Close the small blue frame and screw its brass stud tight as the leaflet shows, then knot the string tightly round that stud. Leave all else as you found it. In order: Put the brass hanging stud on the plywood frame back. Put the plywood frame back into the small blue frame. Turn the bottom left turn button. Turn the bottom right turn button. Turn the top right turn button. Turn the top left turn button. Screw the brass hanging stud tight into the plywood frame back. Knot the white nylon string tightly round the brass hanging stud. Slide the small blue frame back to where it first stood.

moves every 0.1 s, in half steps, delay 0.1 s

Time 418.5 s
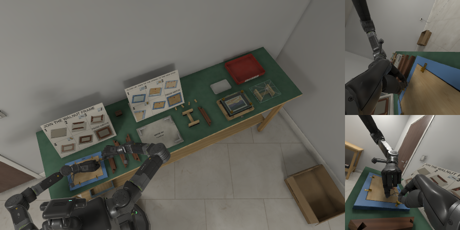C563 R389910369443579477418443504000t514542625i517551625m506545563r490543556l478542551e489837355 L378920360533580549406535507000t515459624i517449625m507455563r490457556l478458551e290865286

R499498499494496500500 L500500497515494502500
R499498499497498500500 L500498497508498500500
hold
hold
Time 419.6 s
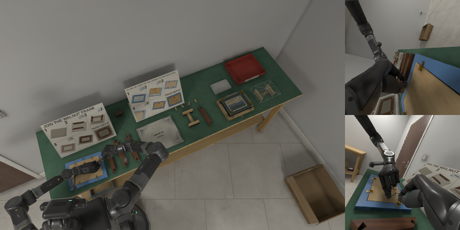C563 R389910369444578472418443504000t514542625i517551625m506545563r490543556l478542551e486837357 L378920360531575558406533507000t515459624i517449625m507455563r490457556l478458551e289866283

L497498500503520503500
L496498498504528504500
L496498498504532504500
R500498497497498500500 L496496498506534503500
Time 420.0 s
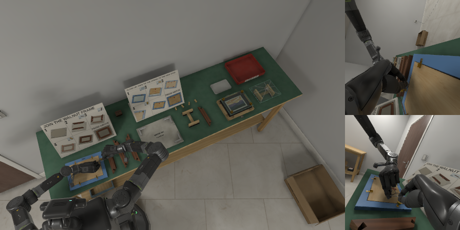C563 R389910369444578472418443504000t514542625i517551625m506545563r490543556l478542551e486837357 L378920360537575555407530521000t515459624i517449625m507455563r490457556l478458551e291868283

R499498499493496501500 L497496500506534503500
R499498499489492500500 L497496500507532505500
R499500501484488501500 L497494500507526505500
R499500501482486501500 L497492500508516503500
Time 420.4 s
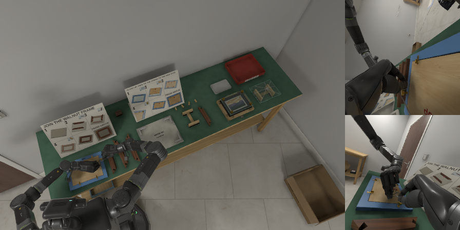C563 R389910369445577466418443504000t514542625i517551625m506545563r490543556l478542551e484837358 L378920360547574549413527542000t515459624i517449625m507455563r490457556l478458551e294869287

R499500501479486501500 L497492500510506502500
R497498500479486501500 L497492500511500500500
R497500500480486502500 L497490500513498499500
R497500500482486501500 L499490499511498498500
